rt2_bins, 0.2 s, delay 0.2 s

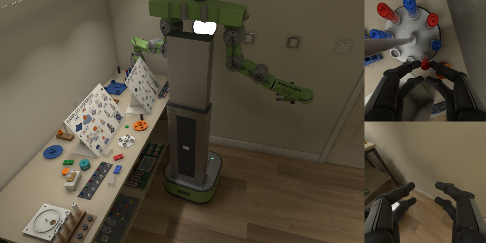R 264 -546 155, 67 51 -54, 60 -80 0, 40, tips 18 -28 147, 18 28 146, -18 28 146, -18 -28 147. L 329 628 94, 0 -1 -100, 93 -36 1, 15, tips 18 15 146, 18 -16 146, -18 -11 145, -18 8 144. Base. Camera -1346 -466 1150, 71 30 -64, 38 -93 -1

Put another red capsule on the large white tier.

0 128 128 128 128 128 128 173 128 128 128 128 128 128 128 128 128 128 128 128 133 130 127 128 128 139 254 128 128 128 128 128 128 128 128 128 128 128 128 128 128 128
